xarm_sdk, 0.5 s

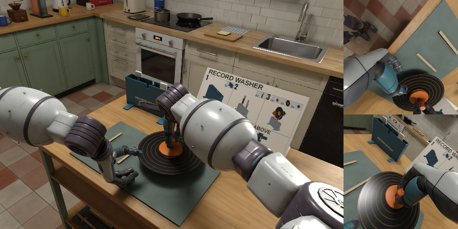R 736 180 111, -5 3 -100, 94 35 -4, 19, tips 22 33 154, 30 74 155, 6 72 154. L 577 217 86, 88 -20 -43, 41 -10 91, 51, tips 22 -22 153, 30 -94 154, 6 -94 154. Base. Camera 138 -236 698, 68 48 -55, 60 -80 5
right.set_servo_cartesian([735.8, 180.5, 110.6, -177.8, -2.4, 110.4])
right.set_gripper_position(138)
right.move_thumb(21.6, 33.3, 153.7)
right.move_index(30.2, 74.4, 155.0)
right.move_middle(6.1, 71.7, 154.3)
left.set_servo_cartesian([577.4, 217.1, 85.8, 115.2, 0.0, 77.0])
left.set_gripper_position(366)
left.move_thumb(21.5, -22.0, 152.7)
left.move_index(29.7, -93.6, 154.2)
left.move_middle(6.0, -93.6, 154.2)
base.move(0.0, 0.0, 0.0)

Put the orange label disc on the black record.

right.set_servo_cartesian([732.3, 178.3, 97.6, -179.6, -0.2, 123.8])
right.set_gripper_position(191)
right.move_thumb(21.7, 28.8, 153.8)
right.move_index(30.4, 79.0, 155.1)
right.move_middle(6.1, 77.0, 154.3)
left.set_servo_cartesian([577.5, 217.0, 85.3, 115.2, 0.0, 77.0])
left.set_gripper_position(204)
left.move_thumb(21.6, -31.9, 152.8)
left.move_index(29.7, -81.3, 154.3)
left.move_middle(6.0, -81.3, 154.3)
base.move(-0.1, 0.0, 0.0)
